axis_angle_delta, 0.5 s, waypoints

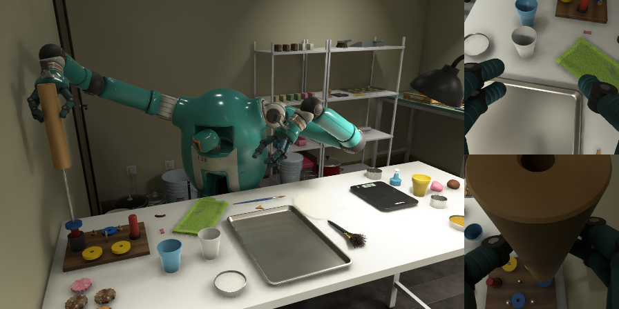R 649 -301 450, 66 40 -63, 53 -85 2, 36, tips 0 -27 145, 12 24 146, -12 28 147. L 402 250 266, 51 -60 -61, -77 -64 -1, 65, tips 0 42 145, 12 -40 146, -12 -40 146. Base. Camera 1456 418 652, -91 -23 -33, -24 97 -3

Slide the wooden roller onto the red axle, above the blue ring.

right position: -0.1 -0.1 -13.0; rotation: 0.49 0.78 0.40 0.1; gripper: 2.1; thumb: 0.0 2.0 -0.7; index: 0.0 -1.1 -0.3; middle: 0.0 -1.9 -0.5
left position: -0.1 0.0 0.0; gripper: 6.6; thumb: 0.0 0.0 0.0; index: 0.0 0.0 0.0; middle: 0.0 0.0 0.0
base: 0.0 0.0 0.0
